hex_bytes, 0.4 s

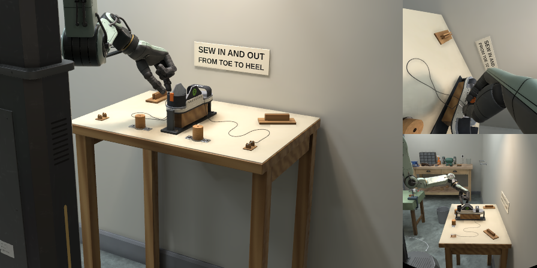R -112 458 1784, 48 84 -26, 56 -6 82, 2, tips 20 41 148, 21 71 150, 8 53 90, -14 48 80. Base. Camera 1380, 0 33 95, 100 -1 0

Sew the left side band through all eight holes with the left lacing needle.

72A81574B7DBB5B811FF68008148007FF7F38018047FD7EF8017FE7F2800800800
